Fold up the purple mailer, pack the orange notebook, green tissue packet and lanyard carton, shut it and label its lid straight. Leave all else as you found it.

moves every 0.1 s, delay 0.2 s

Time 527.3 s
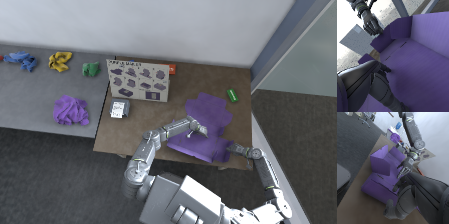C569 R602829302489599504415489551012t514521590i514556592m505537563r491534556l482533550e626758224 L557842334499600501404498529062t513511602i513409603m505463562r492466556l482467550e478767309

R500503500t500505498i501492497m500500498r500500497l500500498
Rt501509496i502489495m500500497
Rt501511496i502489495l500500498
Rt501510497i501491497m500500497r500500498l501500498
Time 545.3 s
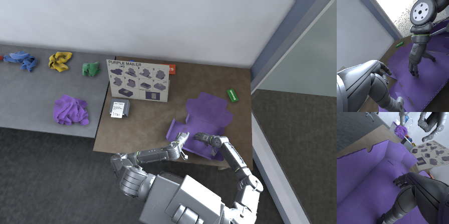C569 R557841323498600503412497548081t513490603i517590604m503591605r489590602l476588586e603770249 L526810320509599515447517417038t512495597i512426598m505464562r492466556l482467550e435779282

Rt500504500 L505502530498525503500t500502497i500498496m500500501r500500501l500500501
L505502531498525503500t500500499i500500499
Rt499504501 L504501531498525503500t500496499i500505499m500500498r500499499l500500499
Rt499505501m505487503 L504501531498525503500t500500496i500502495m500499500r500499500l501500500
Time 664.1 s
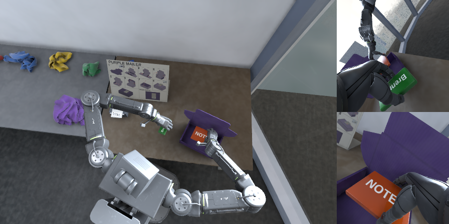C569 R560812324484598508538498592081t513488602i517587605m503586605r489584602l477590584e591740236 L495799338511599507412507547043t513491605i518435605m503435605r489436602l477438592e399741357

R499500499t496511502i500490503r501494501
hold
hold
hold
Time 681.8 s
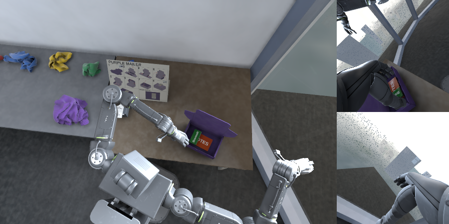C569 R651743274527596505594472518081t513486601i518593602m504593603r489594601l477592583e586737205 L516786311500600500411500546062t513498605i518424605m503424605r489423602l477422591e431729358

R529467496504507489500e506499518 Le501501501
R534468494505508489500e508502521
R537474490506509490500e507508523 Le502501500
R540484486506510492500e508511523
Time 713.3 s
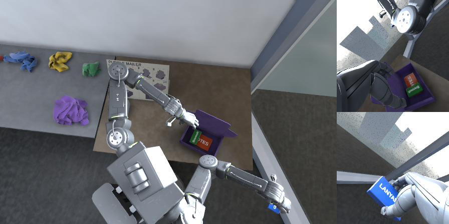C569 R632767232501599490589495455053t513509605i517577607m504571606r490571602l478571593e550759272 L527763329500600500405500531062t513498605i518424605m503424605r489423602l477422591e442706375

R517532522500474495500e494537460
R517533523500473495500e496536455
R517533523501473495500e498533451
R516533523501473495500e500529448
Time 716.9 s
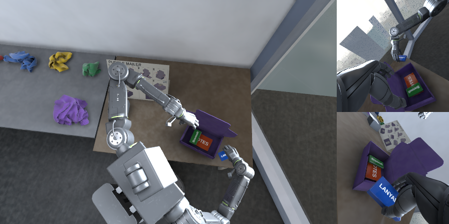C569 R590811298510598519452488587053t512509605i517577607m503571605r490571602l478569593e561776208 L527763329500600500405500531062t513498605i518424605m503424605r489423602l477422591e443706375

R463504535495473501500e523480544
R462504535495473501500e520479549
R462504535495474500500e515478553
R464503533495475500500e510478553
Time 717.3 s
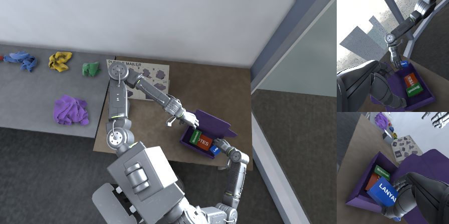C569 R580812308505599516432491573053t512509605i517577607m503571605r490571602l477570593e569771218 L527763329500600500405500531062t513498605i518424605m503424605r489423602l477422591e443706375

R474502524496482500500e506483541
hold
hold
hold
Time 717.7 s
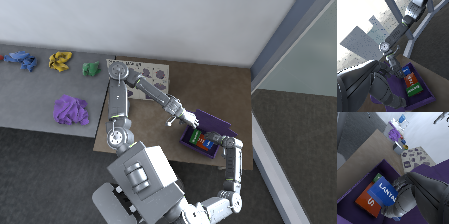C569 R567814320500599511413495550053t512509605i517577607m503571605r490571602l477570593e573764234 L527763329500600500405500531062t513498605i518424605m503424605r489423602l477422591e443706375

hold
hold
R500513498
R501526497
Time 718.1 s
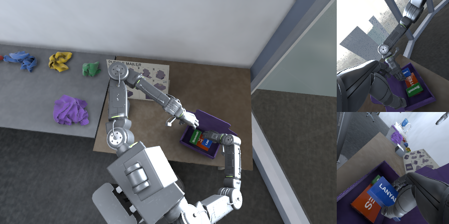C569 R566814321500600510412495547053t512509605i517577607m503571605r490571602l477570593e574763236 L527763329500600500405500531062t513498605i518424605m503424605r489423602l477422591e442706375

R501539497
R501543498
R500542498
R499537498
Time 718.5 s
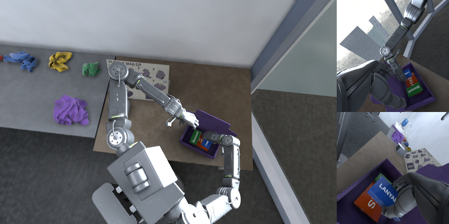C569 R566819321500600510412495547053t512509605i517577607m503571605r490571602l477571593e572765237 L527763329500600500405500531062t513498605i518424605m503424605r489423602l477422591e442706375

R499529499
R499521499t499508500m500493499l500500499
Rt500503500m500497500r500499500
Rt500499500i500501500m500501500r500501500
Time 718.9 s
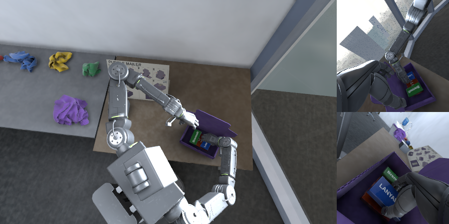C569 R566833320499600510412495547053t512509605i517577607m503571605r490571602l477571593e568768240 L527763329500600500405500531062t513498605i518424605m503424605r489423602l477422591e442706375

Rt500499500i500502500r500502500l499503499
Rt500499500i500502500m500502500r500503500l499505499
Rt500498500i500502500m500502500r500503500l499506499
Rt500497500i500502500m500503500r500503500l499506498
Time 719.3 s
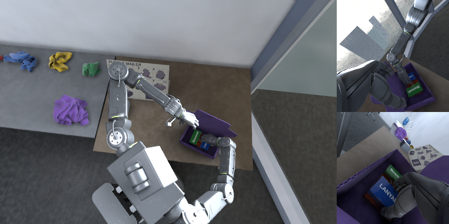C569 R566836321500600510412495547056t513507605i517579607m503572606r490572602l478568593e566769242 L527763329500600500405500531062t513498605i518424605m503424605r489423602l477422591e442706375

Rt500496500m500504500r500504500l500505499
Rt500494500i500503499m500505500r500505500l500506498
Ri500503499
Ri500502499l499504499
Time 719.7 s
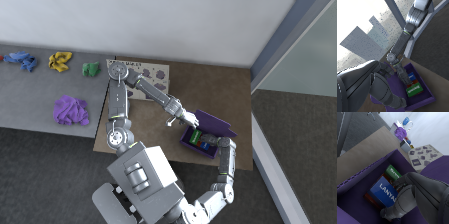C569 R566836320500600510412495547061t513504605i517581607m503575606r489576602l477573592e566769242 L527763329500600500405500531062t513498605i518424605m503424605r489423602l477422591e442706375

Ri500500499
Ri500498500l500502499
Ri500497500
Ri500497500
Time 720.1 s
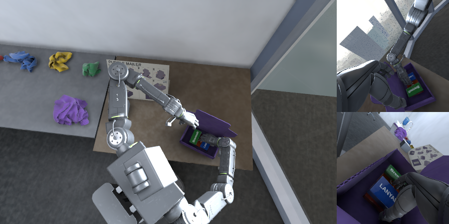C569 R566836320500600510412495547069t513499605i517583606m503579606r489579602l477579590e566769242 L527763329500600500405500531062t513498605i518424605m503424605r489423602l477422591e442706375

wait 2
R499486499 L506494497497493500500
R499473499 L512490496493487500500t500498500i500501500m500501500r500501500l500501500
R500461499 L519492493491481500500t500496500i500503500
R500455498500501501500 L522498492490478500500t500499500m500502500l500502501
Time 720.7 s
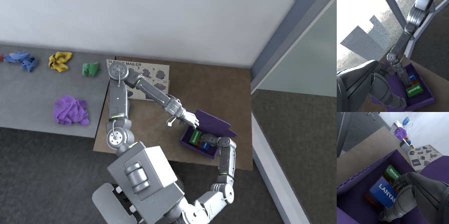C569 R566835320500600510412495547067t513499605i517579606m503579606r489579602l478578590e567768241 L528763329500600499404500530062t513498605i518424605m503424605r489423602l477422591e443706375

R502446494500506504500e519487480 L523505490489477500500t500499500m500501500r500503500l499501500
R504438490500513508500t500502500i500499500m501499500r500499500l499501500e520486472 L522511490489477499500t500494500i500504500m500503500r500505500l499502500
R506434486500518512500t500503500 L520516489490477499500t500496500m500505500r500504500
R507433483500520515500t500501500m500498500l499499501 L517521488490477499500t500497500m500502500r500505500l500503500
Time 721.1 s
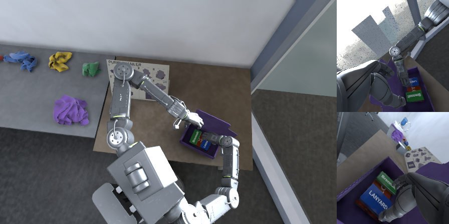C569 R567820320499599510413494549067t513499605i517579606m503579606r489579602l478578590e571766237 L535762327501599488400502505057t513496605i518426605m503425605r489426602l477426592e449707376

R508436484500520516500m500500499r500497500l500498501 L514524488490477498500i500502500m500502500r500502500
R509438486499520516500t500505500i500497500m500499499r500494500l500496501 L512527488490477498500t500496500i500505500m500505500r500504500l500504500
R509441490498521516500t500501500i500499500m500498500r500499500 L509530489490477497500i500504500
R509444494497521516500t500503500i500496500m500495501r500496500l500496501 L506532489490477497500t500496500i500505500m500505500r500505500l500504500e514533496
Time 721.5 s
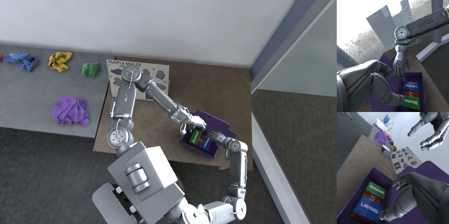C569 R568800316487598512427482566064t513501605i517578606m503578605r489577602l477577591e577762226 L540769323506597478402502481050t513492605i518430605m503429605r489430602l477429592e456713376

R509447497496522515500t500503500i500496500m500495501r500496500 L503534489491477497500t500496500m500504500
R508449501495522514500m500495500l500496500 L500536489491477496500t500496500m500501500r500504500l500504500
R508453504494522512500t500503500i500496500m500495500r500495500 L497538489491477496500t500499500i500501500m500502500l500502500
R507456507493523511500t500503500i500496500m500495500r500495500l500496500 L495540489490477495500t500499500m500501500l500502500
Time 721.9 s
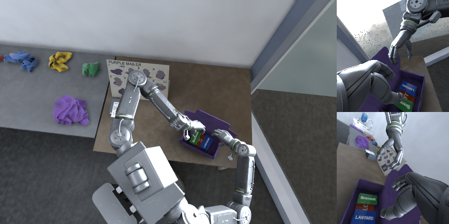C569 R571783314474596513447474581055t513505605i517573605m503573606r490572602l477573592e580759220 L543779320515594470410501457039t513487605i518436605m503435605r489435602l477434592e460723375

R507460510492523510500t500503500i500496500m500495500e511482504 L492542489490477495500t500495499i500503500m500502500
R506462513492523508500t500503500i500495500m500494500r500495500l500496500 L490544490490477494500t500498500i500502500m500502500
R506466517492524507500t500503500i500495500 L488547490491477494500t500497500e493546482
R505469519491524505500t500504500i500495500m500496500r500496500l500496500 L487550490491477494500t500493499i500503500m500503500e491545480
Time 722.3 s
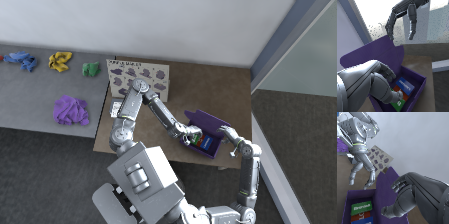C569 R573769316466593513472476593047t513508605i517569605m504567606r490567602l477568592e583754219 L542791317527590466423499437034t513483604i518438605m503437605r489437602l477436592e461737371

R505474521491524504500t500504500i500495500 L486555491490477494500t499500500i500500501m500501500e489545477
R504477523490524503500t500504500 L487556492490479495500t500502500i500499500e488543476
R504482524490524502500t500505500 L489543494493484496500i500499500e490531481
R503485526491525501500t500505499i500497499m500499499 L493525497e495518488
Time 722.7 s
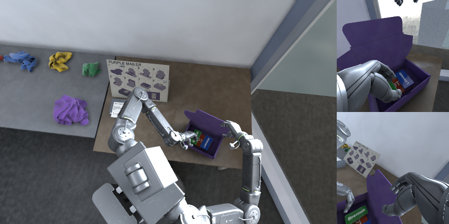C569 R575760322464592513497485599037t513513605i517562606m504562606r490562602l477564592e586748223 L539807314541584465440496420029t513480604i517439606m503439605r489437602l477436592e458751366

R503491527491525500500t500502500i501500500m500500499e504480527 L496510498
R502498528492525500500t500501500e503480527
R502510527492525500500
R502520524493524500500i500501500
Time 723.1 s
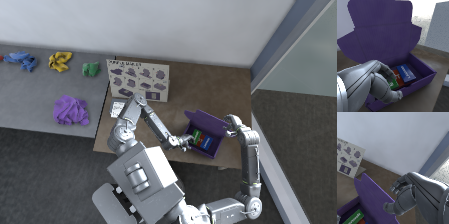C569 R577756330466593512523496597031t513517604i518561605m504561605r490562602l477564592e587744231 L537815313547581466449493414032t513483604i518438605m503439605r489437602l477436592e455759361

R500520516496517500500
R500513508498510500500
hold
hold
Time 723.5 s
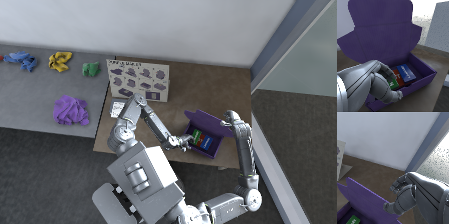C569 R578761338468594513545503589032t513517605i518562605m504562605r490562602l477564592e587741238 L537815313547581466449493414032t513483604i518438605m503439605r489437602l477436592e455759361

R499500499
hold
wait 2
R499508499t500501500i500499500m500501501r500497500l500498500 L500509500t500498500i500502500m500501500r500503500l500503500
R499518499t500508498i500496499m500499500r500495500l500495500 L500518500t501490498i500506499m500503499r500506500l500505500
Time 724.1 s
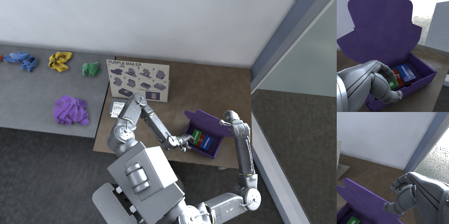C569 R578762338469594514547503588032t513517605i518562605m504562605r490562602l477564592e586741239 L537815313547582466449493414032t513483604i518438605m503439605r489437602l477436592e455759361

R499526499t500502500i500498500r500498500l500499500 L500526500t500496500i500505500m500505500l500504500
R499529500t500504500i500496500m500495500r500495500l500496500 L500528499i500501500m500501500r500505500l500505500
R500524500i500497501l500496500 L500523499t500491498i500505499m500503500r500504500
R500518500t500503500i500496500m500496500 L500517499t499498500i500503500m500504500
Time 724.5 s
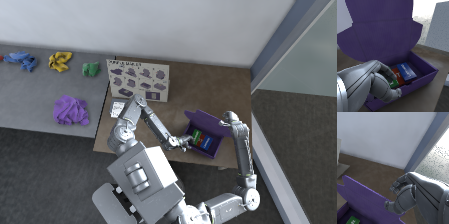C569 R578766338469594514546503588026t513522604i518559605m504561605r490559602l477560592e585743238 L537820313547582466449493414022t513477603i518443605m503441605r489442602l477440592e455761360

R500510499t500501500i500499500m500499500 Lt500499500i500501500m500501500e504501498
R499505499t500509498i500495499m500498500 Lt501490497i500506498m500503499
Rt500501500i500498500 Lt500501500i500500501m501500500
Rt500503499i500497499r500497500l500497500 Lt500494498i500504499m500503499r500502500l500503500
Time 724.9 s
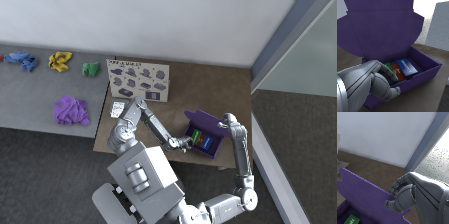C569 R578773338469594514547503588020t513523604i518556605m504557605r490555602l477557592e584746237 L538826313547581466449493414016t513474604i517446605m503445605r489446602l477444592e455764358

Rt501510497i499493498m500496499 Lt501488496i500507498m500505499
Rt500501501i500498500m500496500 Lt503478491i499513495m500508498
Rt500504499i500498500m500498499 Lr500504500l500504500
Rt499495502i500502501m500499500 Lt502485493i500511496m500505499r500505500l500505500
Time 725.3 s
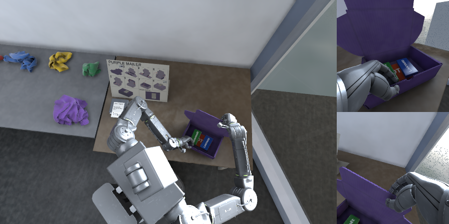C569 R578773338469594514547503588011t513529603i518551604m504555605r490553602l477554592e584747237 L538826313547582466449493414006t513468602i518451604m503447604r489447602l477446592e456763358

Rt500503499i500499500m500499500 Lt502485493i500512496r500505500
Rt501511496i500494498m500497499r500497500l500497500 Lm500505498r500505498l500503500
Rt500500501i500498501m500497501 Lt503482491i499513495m500506498r501505498l500503500
Rt500501500i500499500m500499500r500496500l500496500 Li499513494
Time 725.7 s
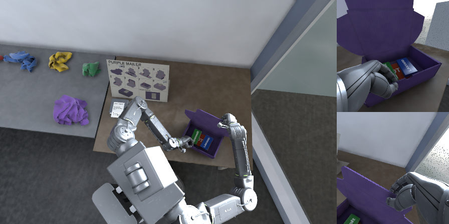C569 R578773338469594514547503588008t513530604i517550605m504552605r490552602l477554592e584747237 L538826313547582466449493414000t513463601i518453604m503452604r489451603l477451592e456763358

Rt501510496i500494498m500498499l500497500 Lt503481490l500502500
Rt503524488i499487494m500493497r500496500l500496500
Ri499487494
Rr501494497
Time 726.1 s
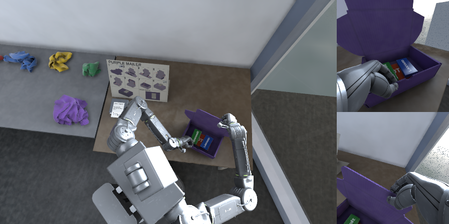C569 R578773338469594514547503588001t513535603i518547604m504549604r490548603l477550592e584747237 L538826313547581466449493414000t513464602i516454604m503453604r490453602l477453592e456763358

Ri500486494r501493497l500498499 Lt503480490i501513495r500502499l500502499
Rl500498499
Rt503521489m500495498r500495498
hold
